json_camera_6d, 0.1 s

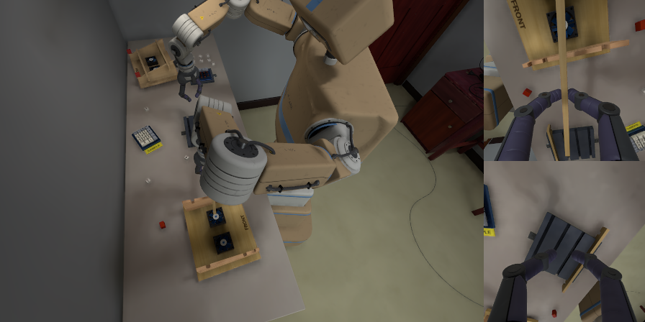R -213 -280 959, -3 49 87, 76 -56 34, 21, tips 0 -19 146, 0 18 147. L -104 48 764, -4 52 85, -99 9 -11, 3, tips 0 11 145, 0 -9 146. Base. Camera 841, 4 -52 -85
{"right": {"position": [-0.213, -0.280, 0.959], "rotation": [-0.654, -0.669, 0.352, 0.756, -0.560, 0.340], "gripper": 0.021, "thumb": [0.000, -0.019, 0.146], "index": [0.000, 0.018, 0.147]}, "left": {"position": [-0.104, 0.048, 0.764], "rotation": [0.133, 0.849, -0.512, -0.990, 0.091, -0.106], "gripper": 0.003, "thumb": [0.000, 0.011, 0.145], "index": [0.000, -0.009, 0.146]}, "base": [0.000, 0.000, 0.000]}

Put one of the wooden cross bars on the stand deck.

{"right": {"position": [-0.213, -0.281, 0.959], "rotation": [-0.654, -0.668, 0.354, 0.756, -0.559, 0.341], "gripper": 0.021, "thumb": [0.000, -0.019, 0.146], "index": [0.000, 0.019, 0.146]}, "left": {"position": [-0.107, 0.063, 0.752], "rotation": [0.150, 0.847, -0.510, -0.988, 0.106, -0.114], "gripper": 0.000, "thumb": [0.000, -0.009, 0.135], "index": [0.000, 0.021, 0.128]}, "base": [0.000, 0.000, 0.000]}
